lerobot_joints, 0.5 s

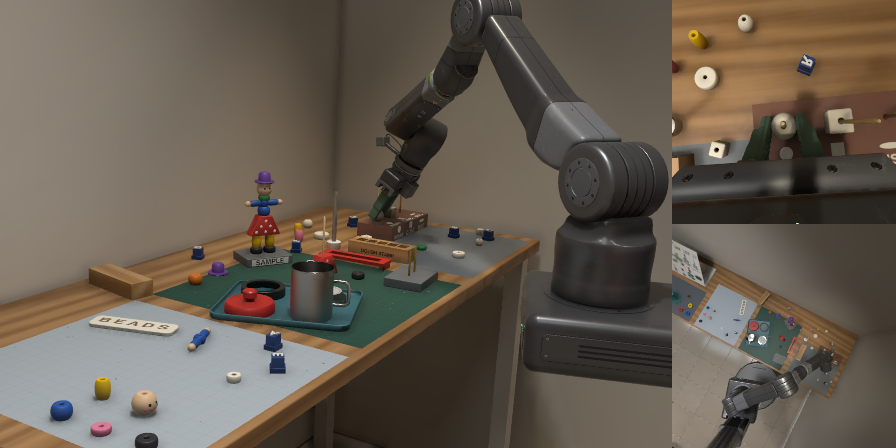R joints 53 63 56 27 38 127, 500 -582 55, 47 -16 -87, -33 -94 0, 28. Torso joints 461. Base. Camera 222 1256 458, 20 -95 -23, -98 -21 4
{"j1.pos": 53.3, "j2.pos": 63.4, "j3.pos": 56.3, "j4.pos": 27.5, "j5.pos": 37.8, "j6.pos": 127.4, "grip.pos": 25, "t1.pos": 460.8, "forward.pos": 0.0, "left.pos": 0.0, "turn_left.pos": 0.0}

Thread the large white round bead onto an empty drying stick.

{"j1.pos": 53.4, "j2.pos": 63.5, "j3.pos": 56.1, "j4.pos": 27.6, "j5.pos": 38.3, "j6.pos": 126.9, "grip.pos": 39, "t1.pos": 460.8, "forward.pos": 0.0, "left.pos": -0.1, "turn_left.pos": 0.0}
